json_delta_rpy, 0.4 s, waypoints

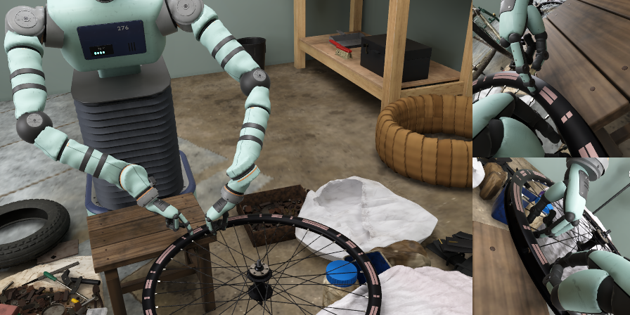R 534 80 319, 6 7 -100, 67 74 9, 0, tips 28 65 79, 24 91 102, 5 34 54. L 550 209 312, -17 10 -98, -27 95 14, 6, tips 13 -27 104, 12 -55 106, 6 -36 62. Camera 1664 36 1116, -87 19 -45, 24 97 -6

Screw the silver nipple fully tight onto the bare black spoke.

{"right": {"position": {"x": -0.2, "y": -0.5, "z": -1.4}, "rotation": {"roll": -0.4, "pitch": 0.2, "yaw": 0.0}, "thumb": {"thumb_x": 0.0, "thumb_y": 0.3, "thumb_z": -0.2}, "index": {"index_x": 0.1, "index_y": -1.9, "index_z": 0.9}, "middle": {"middle_x": 0.1, "middle_y": 0.2, "middle_z": 0.8}}, "left": {"position": {"x": 0.3, "y": 2.3, "z": -1.7}, "rotation": {"roll": -15.9, "pitch": -1.4, "yaw": 2.3}, "grip": 0.06, "thumb": {"thumb_x": 0.1, "thumb_y": -0.2, "thumb_z": 0.0}, "index": {"index_x": -0.1, "index_y": 2.4, "index_z": -0.9}, "middle": {"middle_x": -0.1, "middle_y": 0.2, "middle_z": 0.0}}}
